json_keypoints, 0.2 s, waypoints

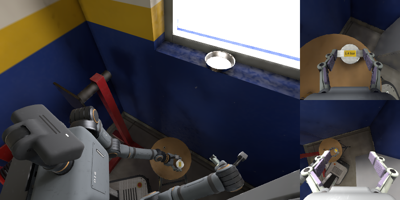R 641 -59 1101, 31 29 -90, 50 -86 -11, 106. L 508 121 638, 65 -18 -74, -27 -96 0, 74. Camera 353 -207 1895, 3 61 -79, 98 -17 -10
{"right": {"points": [603.6, -94.6, 1209.2, 610.2, -5.2, 1107.6, 672.6, -113.7, 1094.1]}, "left": {"points": [430.5, 142.3, 726.9, 495.6, 75.6, 637.9, 520.6, 166.0, 638.0]}}

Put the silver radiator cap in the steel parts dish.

{"right": {"points": [603.1, -94.6, 1209.4, 609.9, -5.1, 1107.8, 672.3, -113.7, 1094.4]}, "left": {"points": [446.9, 158.7, 777.7, 513.7, 96.8, 688.8, 535.9, 178.3, 688.9]}}
